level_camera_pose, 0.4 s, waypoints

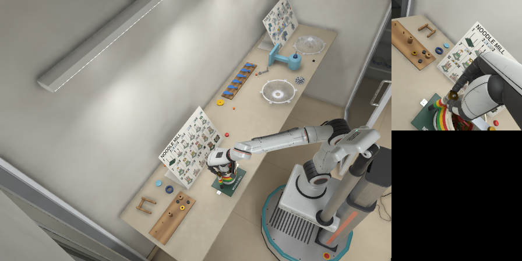R -84 1328 686, 1 100 -1, -93 1 38, 9, tips 21 44 177, 23 86 178, 9 62 98, -14 58 87, -30 57 79. Base. Camera 1527, -13 80 59, 99 16 0
R479832422501600499407501538009t500500500i500500500m500500500r500500500l500500500 B500500500

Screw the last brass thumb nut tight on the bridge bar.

R479832422501600500422500562000t501517495i502484495m500500498r500501497l500500499
